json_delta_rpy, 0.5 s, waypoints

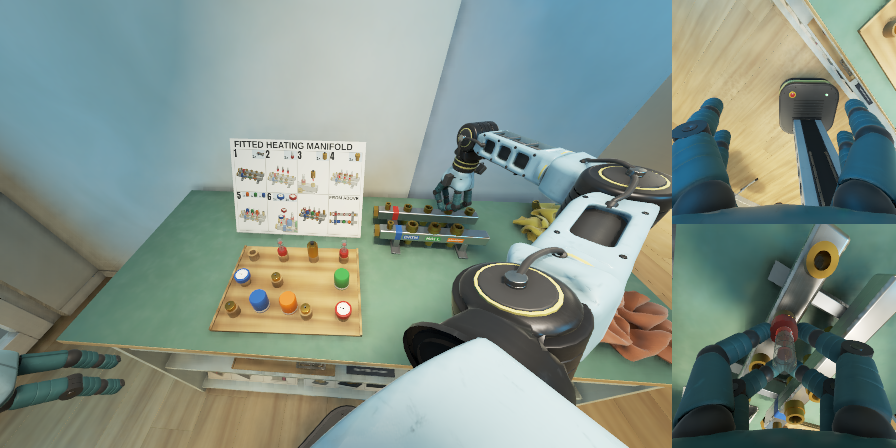R 296 -679 106, -1 0 -100, -95 30 0, 20, tips 19 -18 130, 19 18 130, -19 5 127, -19 -5 127. L 369 183 208, 0 0 -100, 0 -100 0, 112, tips 19 66 131, 19 -66 131, -19 -66 131, -19 66 131. Base. Head -41 44. Camera 114 -56 553, 54 -48 -69, -66 -75 0

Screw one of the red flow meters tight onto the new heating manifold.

{"right": {"position": {"x": 7.2, "y": -3.9, "z": 0.9}, "rotation": {"roll": 0.0, "pitch": -0.2, "yaw": -25.4}, "grip": 0.04, "thumb": {"thumb_x": -0.1, "thumb_y": 24.2, "thumb_z": -12.5}, "index": {"index_x": 0.0, "index_y": -38.8, "index_z": -23.0}, "middle": {"middle_x": 0.0, "middle_y": -25.2, "middle_z": -17.9}, "ring": {"ring_x": 0.0, "ring_y": 25.2, "ring_z": -17.9}}, "left": {"position": {"x": -0.1, "y": 0.0, "z": 0.0}}, "base": {"forward": 0.1, "left": -0.1, "turn_left": 0.0}}
